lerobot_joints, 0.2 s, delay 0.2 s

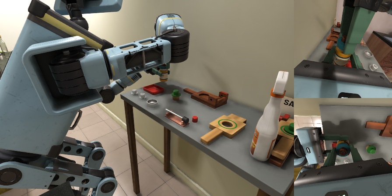R joints 131 6 -81 75 -86 101 -134, 546 19 130, -1 0 -100, 41 -91 -1, 42. L joints 62 -3 -3 104 73 -88 131, 545 14 92, 14 -97 -18, -99 -14 -1, 43. Torso joints 273. Base. Camera 61 -754 366, 40 82 -42, 89 -46 -4
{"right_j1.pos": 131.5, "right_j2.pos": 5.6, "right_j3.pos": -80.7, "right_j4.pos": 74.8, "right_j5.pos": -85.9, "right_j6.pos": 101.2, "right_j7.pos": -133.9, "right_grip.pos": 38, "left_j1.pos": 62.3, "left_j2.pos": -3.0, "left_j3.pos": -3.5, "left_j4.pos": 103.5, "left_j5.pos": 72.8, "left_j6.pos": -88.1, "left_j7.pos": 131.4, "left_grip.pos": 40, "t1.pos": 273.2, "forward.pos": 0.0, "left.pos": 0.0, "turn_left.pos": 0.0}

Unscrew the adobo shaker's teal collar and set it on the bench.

{"right_j1.pos": 131.2, "right_j2.pos": 5.5, "right_j3.pos": -79.7, "right_j4.pos": 74.8, "right_j5.pos": -86.5, "right_j6.pos": 102.0, "right_j7.pos": -168.1, "right_grip.pos": 29, "left_j1.pos": 62.3, "left_j2.pos": -2.9, "left_j3.pos": -3.5, "left_j4.pos": 103.4, "left_j5.pos": 72.8, "left_j6.pos": -88.2, "left_j7.pos": 131.5, "left_grip.pos": 31, "t1.pos": 273.2, "forward.pos": 0.1, "left.pos": 0.1, "turn_left.pos": 0.0}
